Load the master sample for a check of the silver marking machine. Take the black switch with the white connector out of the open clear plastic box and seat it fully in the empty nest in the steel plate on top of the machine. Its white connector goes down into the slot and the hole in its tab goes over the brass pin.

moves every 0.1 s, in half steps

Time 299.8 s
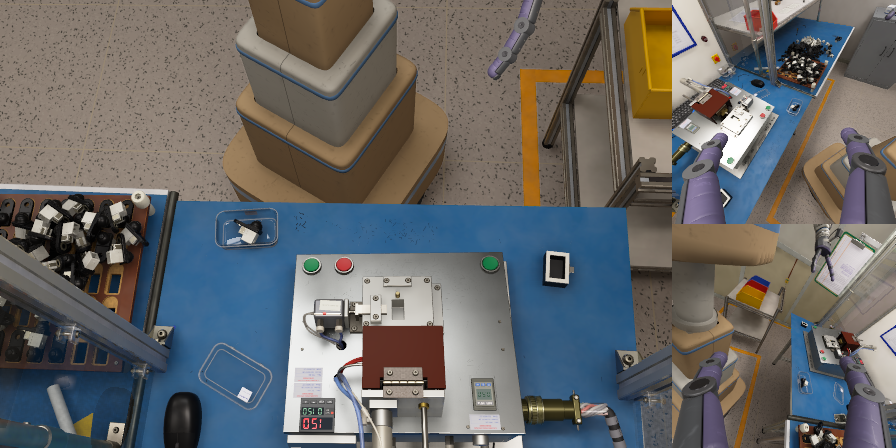C567 R404670426588543479497460408126t500426646i500574647e340638497 L525662379431563465454499589126t500575646i500426647e572563421

R501498504 L501498504
R501502502 L501502502e504506505
R499514502e505526494 L499514502e508520514
R499530504e507548494 L499528502e510538520
R501544504e507560496 L501542504e514552519
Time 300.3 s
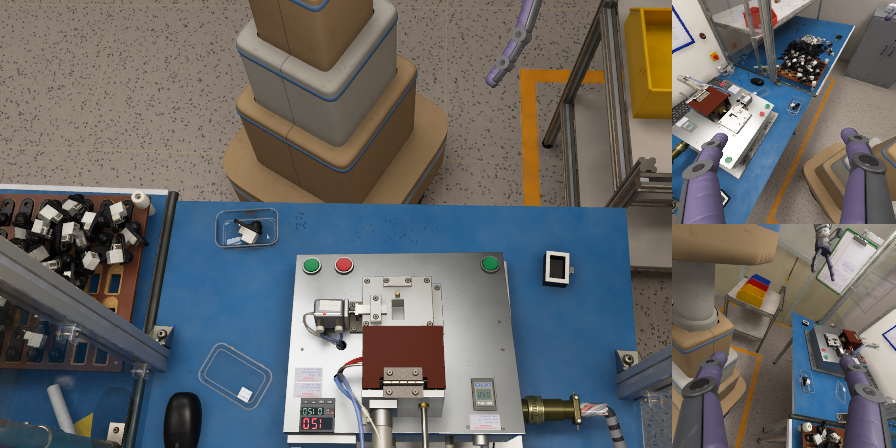C567 R404675426588543479497461408126t500426646i500574647e341643496 L525667379431563465454499589126t500575646i500426647e574568423

R501552502e508560493 L501552504e518558511
R501550502e507556494 L501548504e513554509
R501542502e505550496 L501542502e507548508
R501540504e503550497 L499540502e505546509
R499540504e503550497 L499540504e505548511
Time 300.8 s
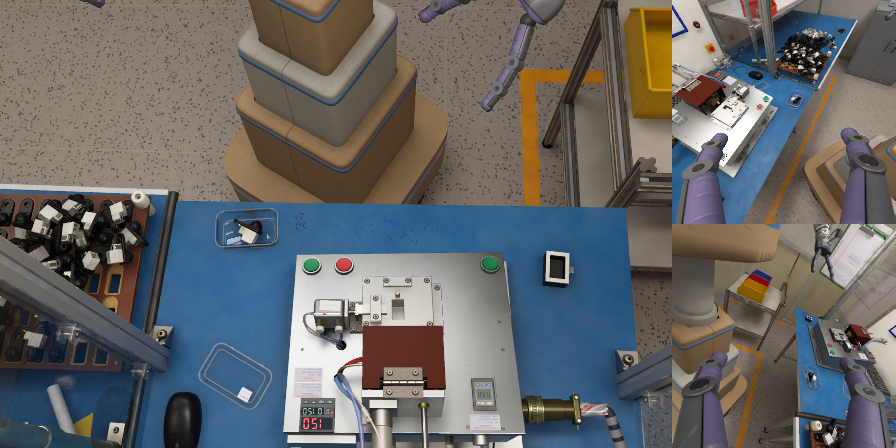C567 R405688426588543479497460408126t500426646i500574647e342658496 L525680379431563465454499589126t500575646i500426647e577582426

R499538504e503550495 L499538504e506546513
R501536502e505548494 L501536502e504544513
R501528502e503546495 L501526502e497538520
Re503528495 L501510502e499522517
R499500504 L499500504
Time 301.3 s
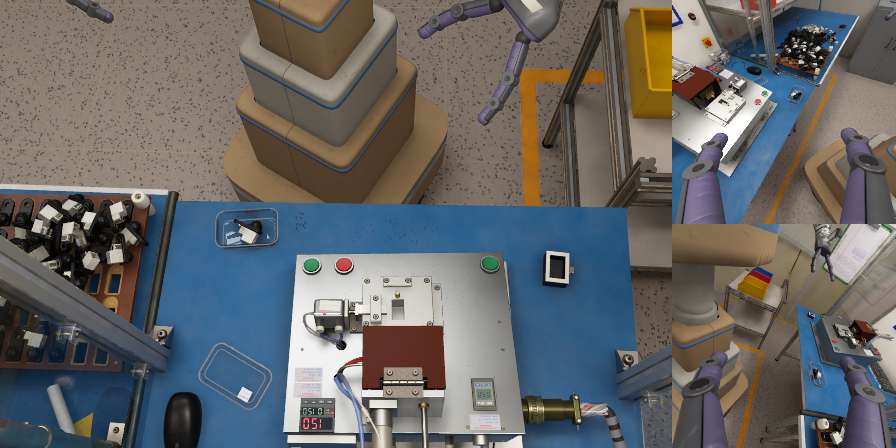C567 R404695426588543479497460408126t500426646i500574647e343670495 L525687379431563465454499589126t500575646i500426647e577592431

hold
hold
hold
L487506498498502501500t500496500i500505500e540548544
L473512493498508499500t500488500i500512500e569594565
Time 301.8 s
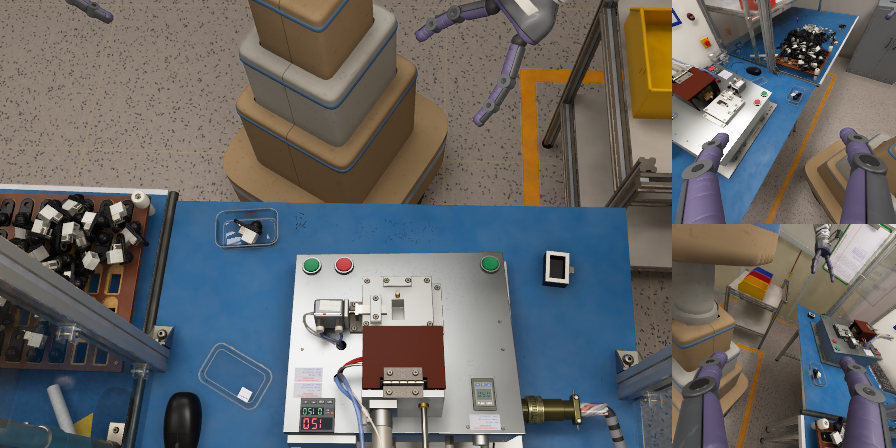C567 R404695426588543479497461408126t500426646i500574647e343670495 L523689378430563466455499590126t500572646i500429647e580595434

L465518494493518496500t500488500i500512500e557588523
L463526494487528491500t500490500i500511500e528552460
L456532492483540491500t500493500i500511500
L454534493478548490500t500495500i500511500
L456532498477554492500t500495500i500511500
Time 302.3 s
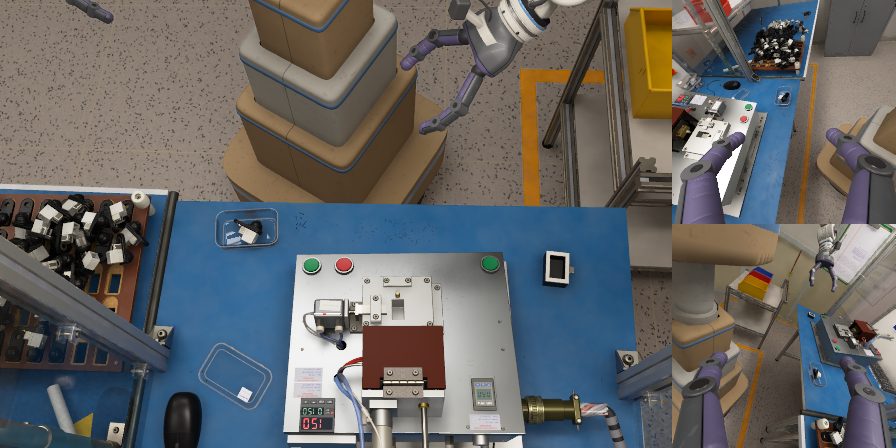C567 R404695426588543479497461408126t500426646i500574647e343670495 L512697376425564481488515598092t500557646i500448647e589612427

L457528504477554492500t500494500i500511500
L456526505477554494500t500493500i500511500
L454526505477554494500t500492500i500511500
L456526505476554497500t500492500i500512500
L456524505477554499500t500492500i500512500
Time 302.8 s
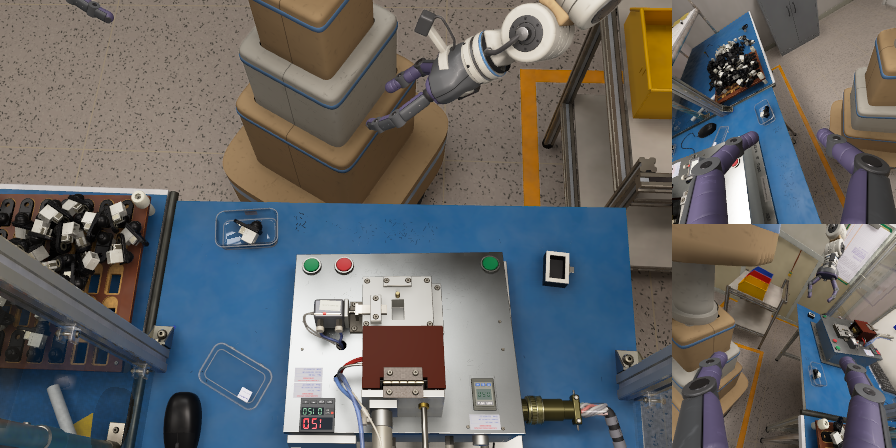C567 R404695426588543479497461408126t500426646i500574647e343670495 L500705378424565505536535586064t500545646i500465647e588623408

L456522505475554499500t500492500i500512500
L457520504475554499500t500492500i500513500
L457520504475554499500t500489500i500513500
L457520504473554500500t500488500i500513500
L459520502473554502500t500487500i500506500
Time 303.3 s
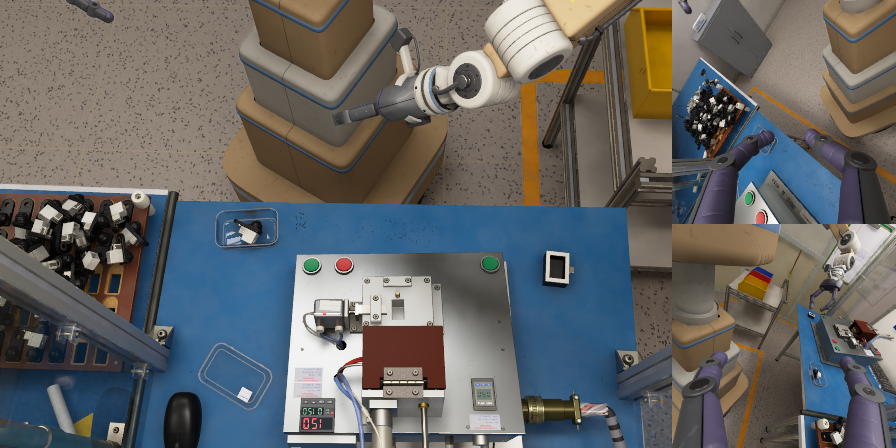C567 R404695426588543479497461408126t500426646i500574647e343670495 L489711379432569526571552548030t500530647i500483647e581640393

L461520501473554502500t500487499i500506499
L461520501473556502500t500487499
L460520499471556502500t500497499i500506498
L462518497471554502500t500492496i500517493e425540449
L462518497471554502500t500498499i500503499e421526452
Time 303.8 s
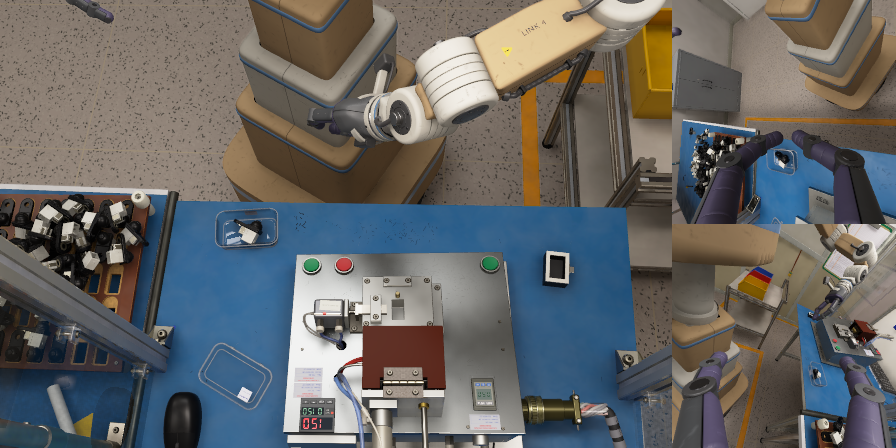C567 R404695426588543479497461408126t500426646i500574647e343670495 L479717378446575539580560496003t500515644i500495643e565655379

L463520494471554502500t500489497i500512495e417512452
L463520494471556502500t500501503i500492504e416496454
L464520492471556502500t500500502e417480458
L464518490472554504500t500502502e418470462
L463518488472554504500i500496501e415466467
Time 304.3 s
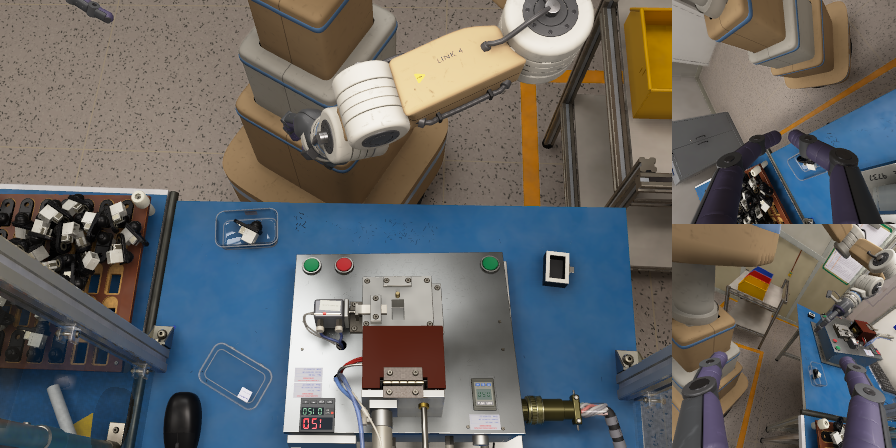C567 R404695426588543479497461408126t500426646i500574647e343670495 L470723375465584542562555444007t500513646i500489646e544653369

L464518485471552502500e415468475
L464520484471554502500e411476481
L464520484471554500500
L461520482471552500500
L461522482471552500500
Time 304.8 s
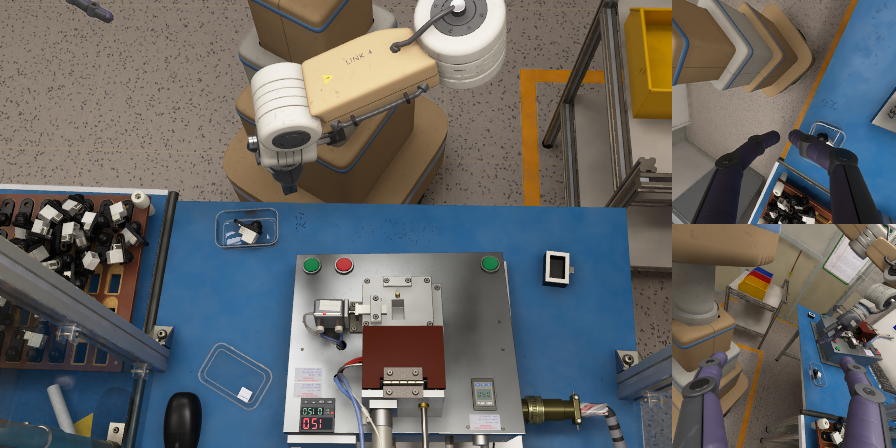C567 R404695426588543479497460408126t500426646i500574647e343670495 L460729369482593533525536410009t500513646i500488646e522648365

L461522482473552500500
L459524481472554498500
L459524481470552498500
L457526481472550498500
L457528481472550496500
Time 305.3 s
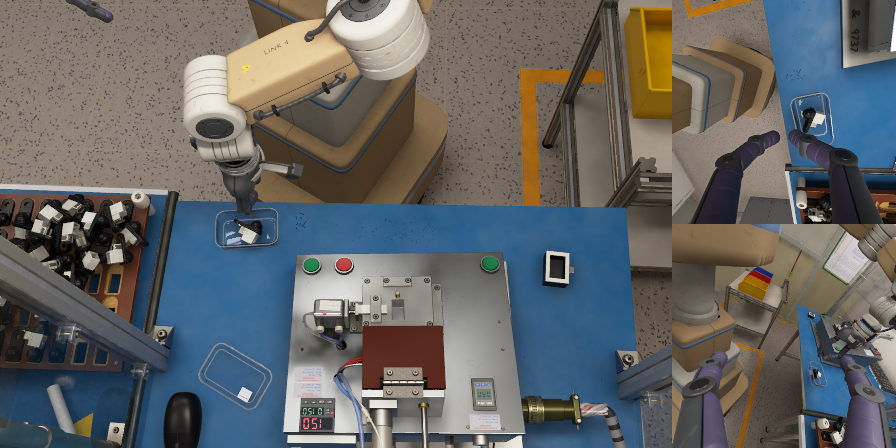C567 R404695426588543479497460408126t500426646i500574647e343670495 L449737363496599514479513403009t500513646i500488646e501646368

L455530482474546495500
L456534486479536498500
L461536489483526499500
L471532492
L480526496
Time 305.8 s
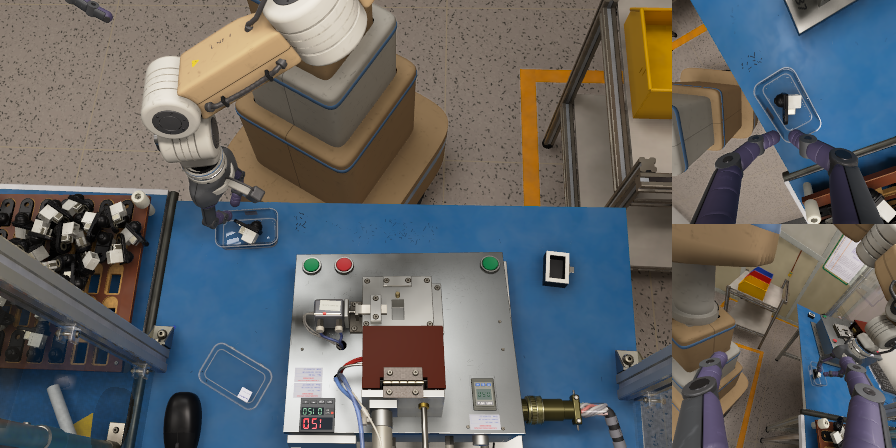C567 R404695426588543479497460408126t500426646i500574647e343670495 L439746359500600501456501410009t500513646i500488646e484650376

L492514500498500501500
hold
hold
hold
hold
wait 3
